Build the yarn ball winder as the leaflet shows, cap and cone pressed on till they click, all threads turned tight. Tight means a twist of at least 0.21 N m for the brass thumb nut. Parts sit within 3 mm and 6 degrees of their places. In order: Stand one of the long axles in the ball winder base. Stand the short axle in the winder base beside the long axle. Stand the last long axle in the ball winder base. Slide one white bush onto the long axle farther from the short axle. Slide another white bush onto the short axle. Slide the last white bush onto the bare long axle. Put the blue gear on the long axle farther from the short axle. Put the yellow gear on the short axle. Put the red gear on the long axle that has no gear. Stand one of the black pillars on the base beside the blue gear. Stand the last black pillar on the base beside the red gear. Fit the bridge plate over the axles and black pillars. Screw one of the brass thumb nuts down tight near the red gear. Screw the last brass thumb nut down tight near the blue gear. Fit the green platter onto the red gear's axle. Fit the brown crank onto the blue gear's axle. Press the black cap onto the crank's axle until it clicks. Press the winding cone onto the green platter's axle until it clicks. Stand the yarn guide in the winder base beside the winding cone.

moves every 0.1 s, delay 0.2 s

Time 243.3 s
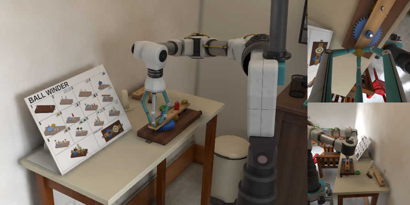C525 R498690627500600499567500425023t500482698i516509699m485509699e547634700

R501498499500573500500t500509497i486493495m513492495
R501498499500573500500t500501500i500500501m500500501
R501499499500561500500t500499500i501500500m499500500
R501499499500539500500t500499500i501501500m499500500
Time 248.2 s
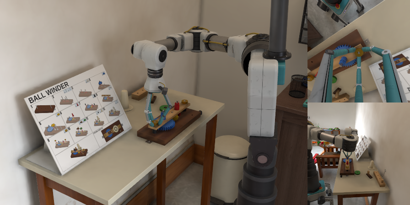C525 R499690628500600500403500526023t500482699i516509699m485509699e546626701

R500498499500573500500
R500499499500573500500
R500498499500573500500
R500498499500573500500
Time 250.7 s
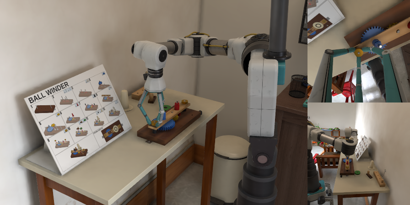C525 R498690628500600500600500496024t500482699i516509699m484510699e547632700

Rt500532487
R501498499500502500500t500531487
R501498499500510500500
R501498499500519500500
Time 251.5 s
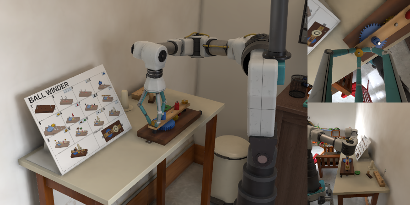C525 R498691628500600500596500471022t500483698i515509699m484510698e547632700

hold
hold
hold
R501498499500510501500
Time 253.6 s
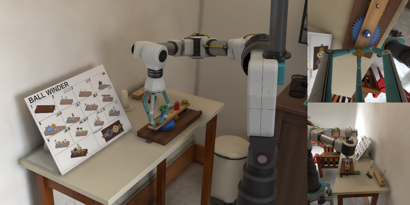C525 R499691628500600500572500431022t500483698i515509699m484510698e547633700

R501497498501528500500
R501497498501521500500
hold
R502497499500505500500i456479476m540472477
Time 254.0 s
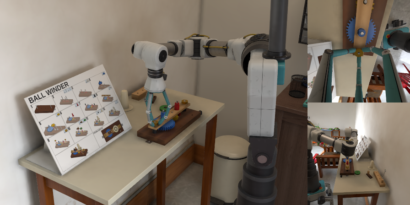C525 R499691628500600500550500413023t500483698i516509699m485510698e547634700

hold
hold
R502497498500509500500
R502497498500518500500
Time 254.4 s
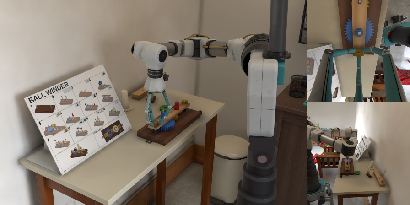C525 R499691628500600500546500411023t500483698i515509699m485510698e547634700

R502497498500526500500
R502497498500527500500
R502497498501520500500
Rt500531488i456482477m539470477
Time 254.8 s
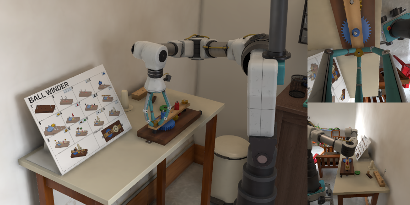C525 R499691628500600499525499403022t500483698i515508698m485511699e548635700

hold
R501497499500502500500i455485477m538467477
hold
Rt500530488i454485477m537467477
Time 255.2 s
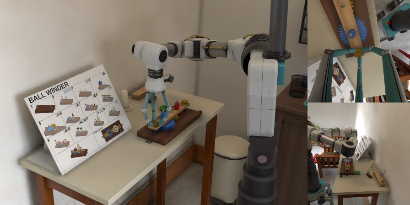C525 R499691628500600500516500401022t500483698i515506698m485512699e547635700

R501497498500505500500
R501497498500512500500i454486477m536466477
R500497498500515500500
Ri454488477m536464476
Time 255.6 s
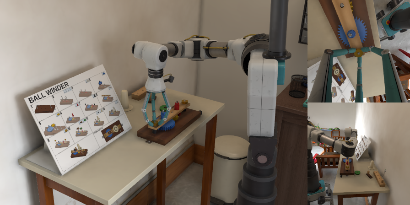C525 R499691628500600500511500401022t500483698i515506698m485512699e547635700

hold
hold
Ri453489477m535463476
hold
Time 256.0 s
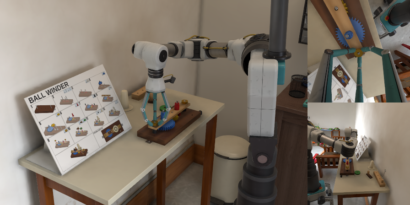C525 R499691628500600500502500400022t500483698i515506698m485512699e547636700

R500497499500503500500
R500497499500508500500i453490477m535462476
R500497498500513500500
R500497498501512500500e501498502
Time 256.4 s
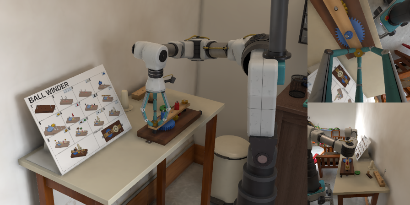C525 R499691628500600499500499400022t500483698i515507698m485512699e547636699

Ri453491477m535461476
hold
R500497499500502501500
R501498500i470478483m535462475
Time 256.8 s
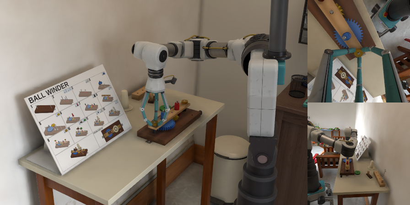C525 R499690627500600500491500400023t500482698i503517696m485510699e547635699

Rt500533486i499481498m534499486
Rt500532487i500483499
Rt500531487i497484496m535502487
Rt500531487i494484492m536500485
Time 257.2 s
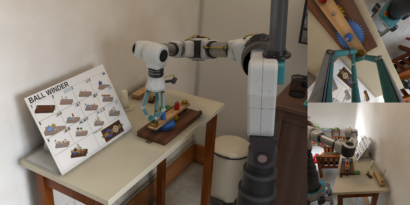C525 R499691630500600500489500401020t500490696i479500686m493483691e548635700

Rt500529488i494487493m533498486
Rt500516494i507495501m520505494
Rt500495501i530507510m498518504
Rt500483502i542515512m483527507
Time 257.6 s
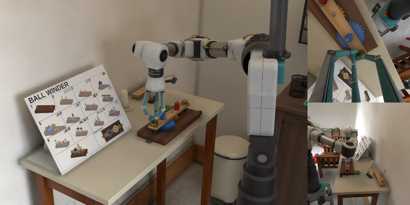C525 R499691630500600500488500401020t500491697i480499687m493482692e547635700

Rt500482503i539516511m482527507
Rt500488502i535516510m485521506
Rt500498501i535519510m495511502
Ri528516507m502504500
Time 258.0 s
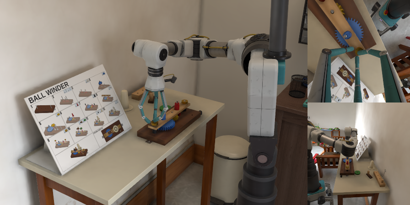C525 R498689627499600500489500401031t500472700i510505694m475510700e546635699

R503503500t500502499i528516507
R502498499i514508504
R500486499i491496499m501499500
R500479499i486493498e498482503
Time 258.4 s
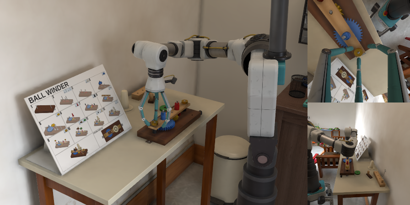C525 R499690627500600500489500401052t500473699i538521702m477514700e547635700

R500477499i489494498e498477504
R501483499e499480504
R501490499
hold
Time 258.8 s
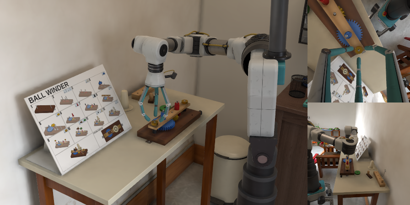C525 R498683628499600500489500401040t500473699i524513700m477513700e546629700

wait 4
R500500499
hold
hold
hold
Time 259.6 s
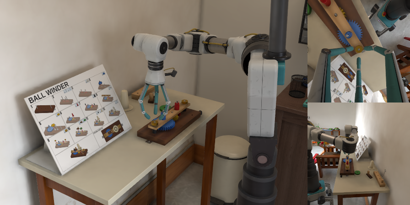C525 R499683628499600500489500401040t500473699i523513700m477513700e546628700

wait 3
R502490502t500494500i505503500m494503500
R503482507500499499500t500488500i510506500m490506500e507485507
R505478520500495500500t500488500i511507500m489506500e518477513
R507481533500489500500i507504500m493504500e531478520
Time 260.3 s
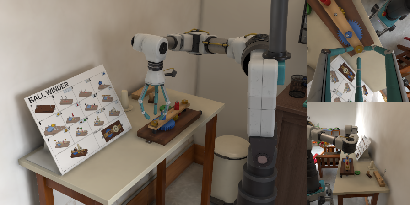C525 R499682628500600500489500401048t500469699i526515700m474515700e546627701

R511491548500482500500e547486526
R514500560500475500500
R515508570500467500500
R516513576500461500500
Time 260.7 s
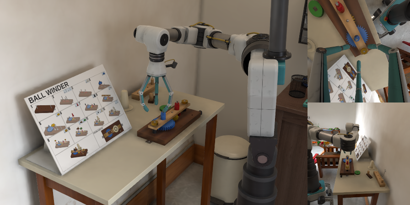C525 R501677640500600500503500400068t500460699i535520700m465520700e558621708

R517516579501457500500
R517518580501456500500
R517520576501459500500
R515523569501464500500
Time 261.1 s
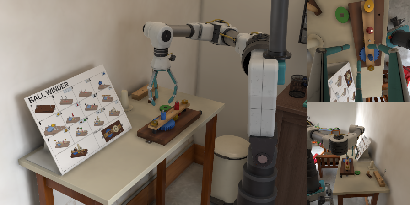C525 R506681665500600499544499410068t500460699i535520700m465520700e581620715

R513527556501471501500
R510532543501479501500
R507533528501487500500
R504531517
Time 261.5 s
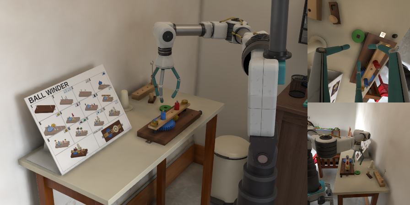C525 R510690687500600499575499434068t500460699i535520700m465520700e595619717

R502524508
R501516503
R501508500
hold
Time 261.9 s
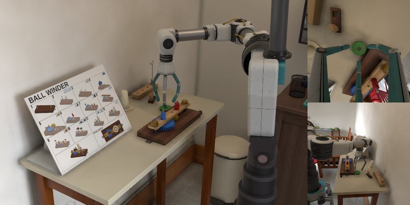C525 R512700694501600500581499441068t500460699i535520700m465520700e597620717

hold
hold
hold
hold
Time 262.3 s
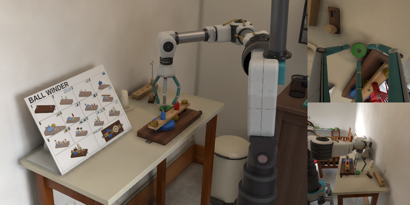C525 R512701694500600500580500441068t500460699i535520700m465520700e597620717

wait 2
R501502499
R500505499
R500508499
R500509499t500502501i497499500m503498500
R500508499t500505501i496498500m505497500
R501506499t500505500i496497500
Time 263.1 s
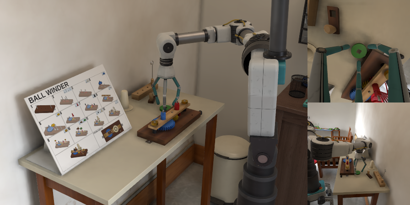C525 R512703694500600500580500441068t500460699i535520700m465520700e597621717

R501503499t500506500i496497500m505497500
Rt500506500i496497500m505497500
Rt500505500i495498500m501500500
Rt500504499i495497499m505497499
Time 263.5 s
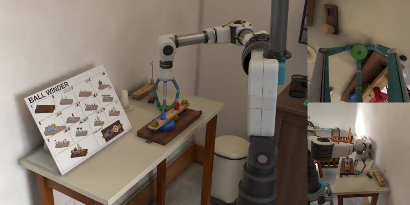C525 R512706694500600500580500441056t500466700i530517700m470517700e597621717

Rt500507498i489494497m511493497
Rt500509497i487492496m515491496
hold
Ri488493497m514493497
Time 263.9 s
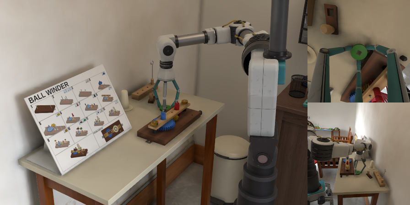C525 R512706694500600500580500441053t500468699i529517699m471516699e597621717

R500493498m513493497
R501484497
R502472493500499501500
R505461488
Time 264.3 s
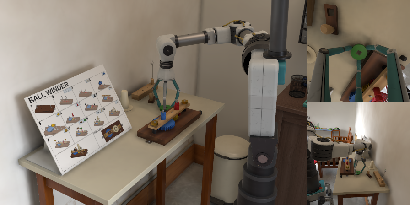C525 R512704694500600500580500441053t500468699i529517699m471517699e597621717

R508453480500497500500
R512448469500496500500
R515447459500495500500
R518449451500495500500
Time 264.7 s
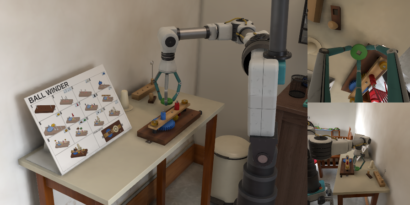C525 R514691689500600500582500443053t500468699i529517699m471517699e598618717

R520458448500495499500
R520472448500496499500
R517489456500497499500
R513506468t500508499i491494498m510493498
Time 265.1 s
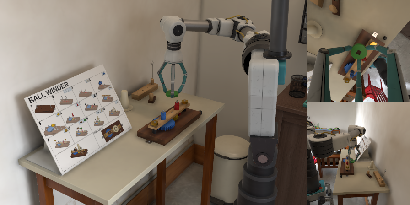C525 R520677673499600500585501447043t500472698i524515698m477514698e595617717

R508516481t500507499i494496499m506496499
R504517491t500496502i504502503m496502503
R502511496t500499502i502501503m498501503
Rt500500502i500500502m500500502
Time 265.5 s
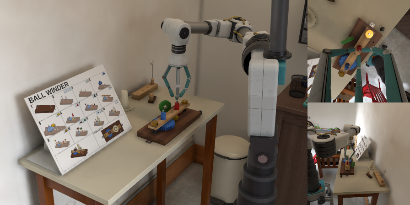C525 R523680665500600500586500448024t500480697i515509697m486508697e593618717

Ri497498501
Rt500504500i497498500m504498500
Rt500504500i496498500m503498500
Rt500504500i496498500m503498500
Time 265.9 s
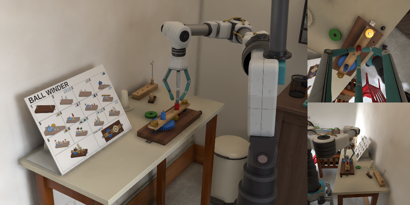C525 R523681664500600500586500448023t500480699i515509699m486508699e593619717

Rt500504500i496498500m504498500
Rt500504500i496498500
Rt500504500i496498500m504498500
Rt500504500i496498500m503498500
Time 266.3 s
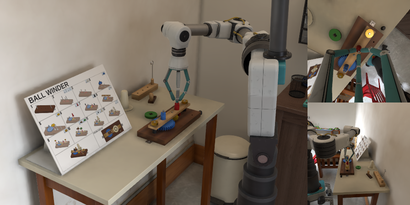C525 R523681664500600500586500448011t500486699i510506699m491505699e593619717

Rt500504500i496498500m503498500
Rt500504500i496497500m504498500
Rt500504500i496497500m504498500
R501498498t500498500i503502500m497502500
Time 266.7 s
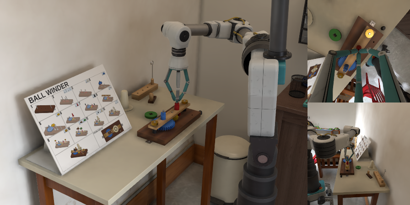C525 R523681664500600500586500448002t500491699i506503700m494503699e593619717

R501492498t500491500i509506499m491506499
R502483497t500485500i516509499m484509499
R505471493t500484500i515509500m485509500
R509463489t500485500i514508500m486508500
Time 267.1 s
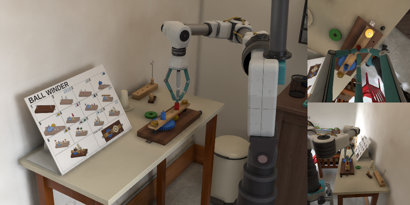C525 R523679664500600500586500448022t500482699i515509699m485509699e593618717

R510455485t500485500i513507500m487507500
R508450484t500488500i511506500m489506500
R490452495
R468458511t500497500
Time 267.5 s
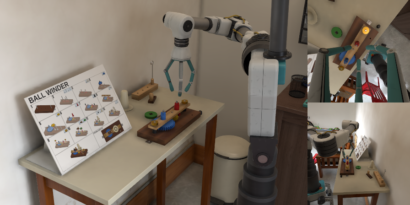C525 R526666661499600500586501448062t500462699i533519699m468519699e590616717

R448465526e468490496
R438470533e469481495
R436477535e470479494
R439487534e472480493
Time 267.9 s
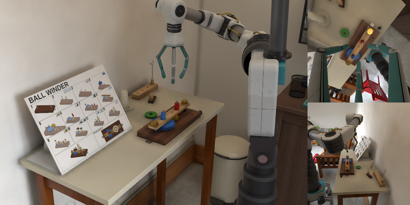C525 R512654667500600499586499449068t500459699i535520699m465520699e579613715

R453514527e485491496
R472543516
R490566507
R499576501
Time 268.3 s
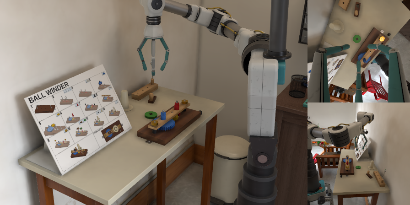C525 R495656676501600500586499448068t500459699i535520699m465520699e571608713

R501574499
R501569498
R501560498
R501553499
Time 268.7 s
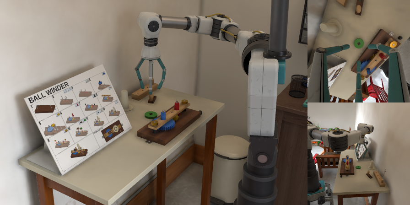C525 R494680677501600500586500449068t500459699i535520699m465520699e574616714

R501543499
R501535499
R501525498
R501517499
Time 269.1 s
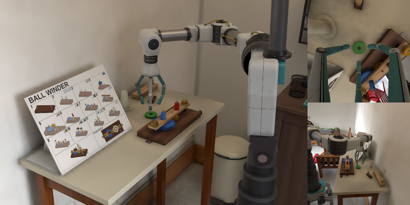C525 R494696677500600500586500448068t500459699i535520699m465520699e575621714

R500509499
hold
hold
hold
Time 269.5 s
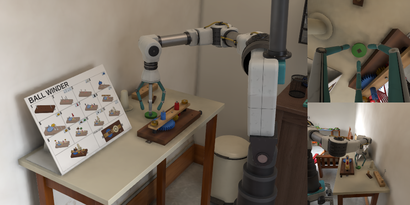C525 R494701677500600500586500448068t500459699i535520699m465520699e575623714

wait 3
R501501498
R502504498
R502508498
R501510499t500503500i498499500m502499500
R501509499t500505500i496498500m504498500
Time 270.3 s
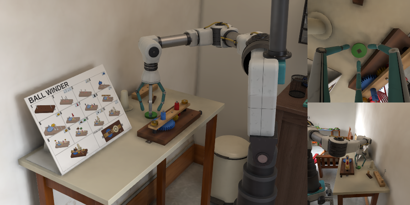C525 R494703677500600500586500449068t500459699i535520699m465520699e575623714

R501507499t500505500i496498500
Rt500505500i496498500m504498500
Rt500505500i496498500m504498500
Rt500505500i496498500m504498500
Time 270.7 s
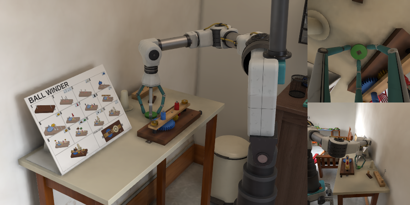C525 R495706677500600500586500448058t500465699i531518699m469518699e575624714

Rt500501500i500499500m500500501
Rt500504499i494496499m505496499
Rt500507498i491494498m509494498
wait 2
R501490499
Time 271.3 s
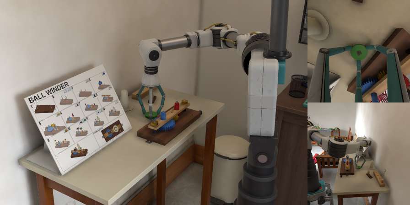C525 R495706677500600500586500448053t500468699i529517699m471517699e575624714

R502481498i491495498
R504469497500498500500m509495498
R507462496500496500500
R513455493500490500500
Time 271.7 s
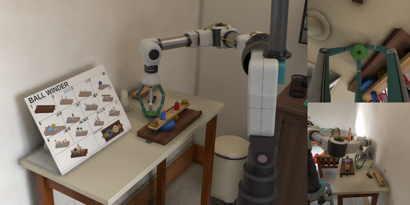C525 R495703677500600500586500449053t500468699i529517699m471517699e576623714

R520450490500485500500
R531449485500478500500
R540450481500474500500
R546458479500473499500
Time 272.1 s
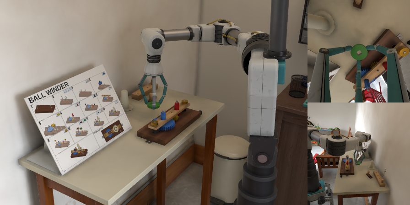C525 R499688675500600500591500459053t500468699i529517699m471517699e579618715

R548468478500476499500
R545484479500481499500
R538498482500486499500
R528511487
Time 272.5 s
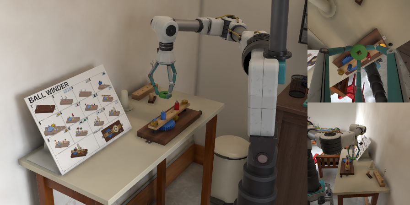C525 R514675668499600500599501487053t500468699i529517699m471517699e588615717

R517518492
R508518495
R503513498
R501507498499500500500
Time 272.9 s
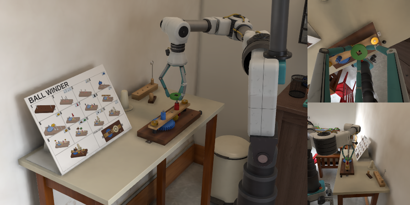C525 R522679665500600500600500496053t500468699i529517699m471517699e593615717

hold
hold
hold
hold
